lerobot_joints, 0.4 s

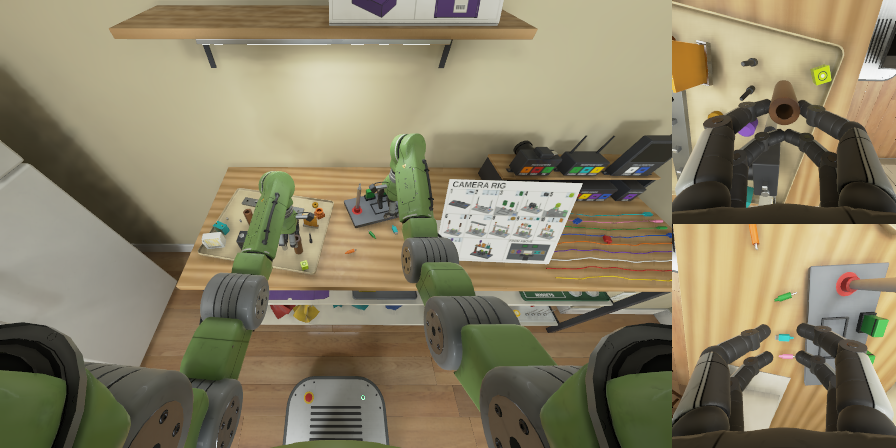R joints 0 44 11 55 130 138 113, 663 -185 992, 2 3 -100, 96 28 3, 28, tips 18 -22 147, 18 22 146, -18 22 147, -18 -22 147. L joints -5 4 70 23 40 -119 45, 572 158 936, 0 0 -100, -100 0 0, 24, tips 19 20 146, 18 -20 146, -18 -5 142, -18 6 142. Torso joints 783. Base. Head 0 52. Camera 110 0 1623, 61 0 -79, 0 -100 0
{"right_j1.pos": -0.4, "right_j2.pos": 43.7, "right_j3.pos": 10.8, "right_j4.pos": 54.6, "right_j5.pos": 129.8, "right_j6.pos": 137.6, "right_j7.pos": 112.7, "right_grip.pos": 22, "right_thumb_x.pos": 17.9, "right_thumb_y.pos": -22.1, "right_thumb_z.pos": 146.7, "right_index_x.pos": 18.4, "right_index_y.pos": 22.2, "right_index_z.pos": 146.4, "right_middle_x.pos": -18.4, "right_middle_y.pos": 21.6, "right_middle_z.pos": 146.6, "right_ring_x.pos": -18.4, "right_ring_y.pos": -21.7, "right_ring_z.pos": 146.7, "left_j1.pos": -4.6, "left_j2.pos": 4.2, "left_j3.pos": 69.7, "left_j4.pos": 22.6, "left_j5.pos": 40.4, "left_j6.pos": -118.9, "left_j7.pos": 44.9, "left_grip.pos": 19, "left_thumb_x.pos": 18.5, "left_thumb_y.pos": 19.8, "left_thumb_z.pos": 146.0, "left_index_x.pos": 18.4, "left_index_y.pos": -19.9, "left_index_z.pos": 146.2, "left_middle_x.pos": -18.4, "left_middle_y.pos": -5.1, "left_middle_z.pos": 141.5, "left_ring_x.pos": -18.4, "left_ring_y.pos": 6.4, "left_ring_z.pos": 141.7, "t1.pos": 783.4, "forward.pos": 0.0, "left.pos": 0.0, "turn_left.pos": 0.0, "pan.pos": 0.0, "tilt.pos": 52.1}

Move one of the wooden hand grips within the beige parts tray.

{"right_j1.pos": -0.4, "right_j2.pos": 43.6, "right_j3.pos": 10.9, "right_j4.pos": 54.6, "right_j5.pos": 129.7, "right_j6.pos": 137.7, "right_j7.pos": 112.6, "right_grip.pos": 22, "right_thumb_x.pos": 18.0, "right_thumb_y.pos": -21.6, "right_thumb_z.pos": 146.3, "right_index_x.pos": 18.4, "right_index_y.pos": 22.3, "right_index_z.pos": 146.4, "right_middle_x.pos": -18.4, "right_middle_y.pos": 21.2, "right_middle_z.pos": 146.2, "right_ring_x.pos": -18.4, "right_ring_y.pos": -21.5, "right_ring_z.pos": 146.8, "left_j1.pos": -4.5, "left_j2.pos": 4.3, "left_j3.pos": 68.2, "left_j4.pos": 22.9, "left_j5.pos": 39.7, "left_j6.pos": -117.2, "left_j7.pos": 43.9, "left_grip.pos": 7, "left_thumb_x.pos": 18.5, "left_thumb_y.pos": 1.7, "left_thumb_z.pos": 139.0, "left_index_x.pos": 18.4, "left_index_y.pos": 4.4, "left_index_z.pos": 136.2, "left_middle_x.pos": -18.4, "left_middle_y.pos": 4.0, "left_middle_z.pos": 137.1, "left_ring_x.pos": -18.4, "left_ring_y.pos": -2.6, "left_ring_z.pos": 137.1, "t1.pos": 783.4, "forward.pos": 0.1, "left.pos": 0.0, "turn_left.pos": 0.0, "pan.pos": 0.1, "tilt.pos": 52.1}
